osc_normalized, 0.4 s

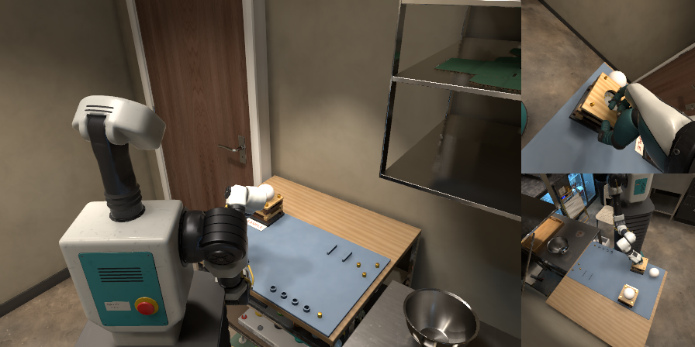R 490 -126 93, -1 0 -100, 55 83 0, 14, tips 17 26 107, 18 66 108, 7 45 63, -10 43 56, -22 42 51. Base. Camera -640 -304 983, 87 5 -48, 3 -100 -5

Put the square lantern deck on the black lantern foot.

[0.001, -0.001, 0.006, 0.000, 0.000, 0.000, 0.51, -0.003, -0.047, 0.012, -0.008, 0.066, 0.001, 0.000, -0.006, 0.029, 0.002, -0.012, 0.018, 0.000, -0.009, 0.019, 0.000, 0.000, 0.000]
